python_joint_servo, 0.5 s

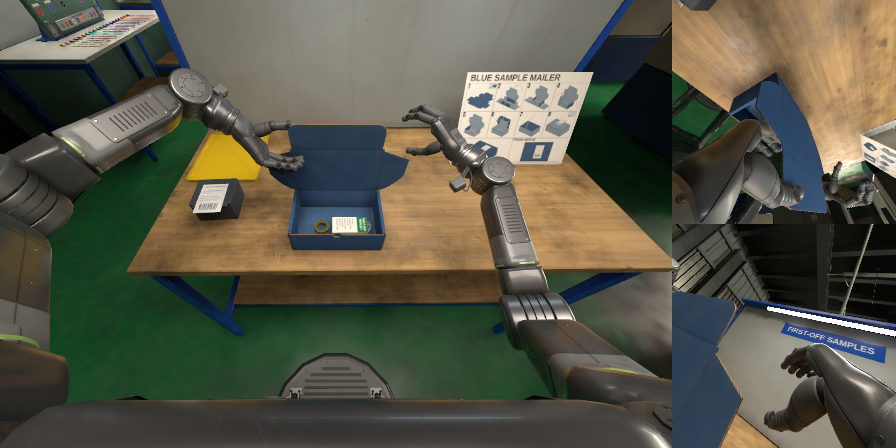R joints 34 25 -8 80 109 -37 -65, 640 -195 1079, 64 63 -44, 39 22 89, 67, tips 15 6 125, 21 88 126, 4 88 125, -13 88 122, -28 91 109. L joints 87 41 -84 74 131 -68 125, 558 91 1103, 10 -99 -6, 15 -5 99, 61, tips 16 -8 125, 21 -85 126, 4 -83 125, -12 -83 121, -26 -83 111. Torso joints 342. Base. Head 0 52. Camera 74 0 1427, 61 0 -79, 0 -100 0
right.servo_j([0.585, 0.438, -0.146, 1.392, 1.902, -0.644, -1.141])
right.gripper.move(0.067)
right.move_thumb(0.015, 0.006, 0.125)
right.move_index(0.021, 0.088, 0.126)
right.move_middle(0.004, 0.088, 0.125)
right.move_ring(-0.013, 0.088, 0.122)
right.move_little(-0.028, 0.091, 0.109)
left.servo_j([1.521, 0.717, -1.468, 1.291, 2.284, -1.193, 2.175])
left.gripper.move(0.061)
left.move_thumb(0.016, -0.008, 0.125)
left.move_index(0.021, -0.085, 0.126)
left.move_middle(0.004, -0.083, 0.125)
left.move_ring(-0.012, -0.083, 0.121)
left.move_little(-0.026, -0.083, 0.111)
torso.move(0.342)
base.move(0.000, 0.000, 0.000)
head.move(-0.001, 0.901)

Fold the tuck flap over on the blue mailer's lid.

right.servo_j([0.588, 0.438, -0.147, 1.389, 1.901, -0.644, -1.141])
right.gripper.move(0.068)
right.move_middle(0.004, 0.089, 0.125)
right.move_little(-0.028, 0.091, 0.108)
left.servo_j([1.459, 0.909, -1.488, 1.663, 2.079, -0.769, 2.084])
left.gripper.move(0.027)
left.move_thumb(0.016, -0.030, 0.122)
left.move_index(0.020, -0.073, 0.124)
left.move_middle(0.004, -0.078, 0.124)
left.move_ring(-0.012, -0.083, 0.122)
left.move_little(-0.027, -0.089, 0.109)
